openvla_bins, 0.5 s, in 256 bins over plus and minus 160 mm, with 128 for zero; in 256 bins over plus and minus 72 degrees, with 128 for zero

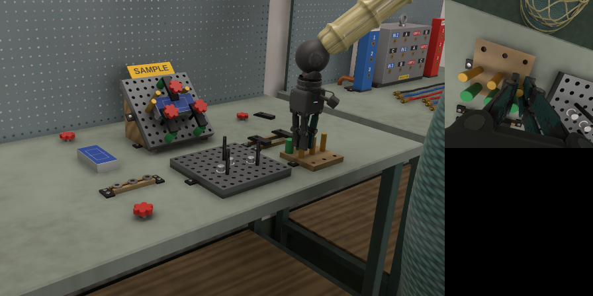R 218 -18 1251, -4 93 37, -78 20 -59, 11. Base. Camera 489, 3 -93 -36

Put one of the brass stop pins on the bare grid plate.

125 112 121 128 128 128 0 128 128 128
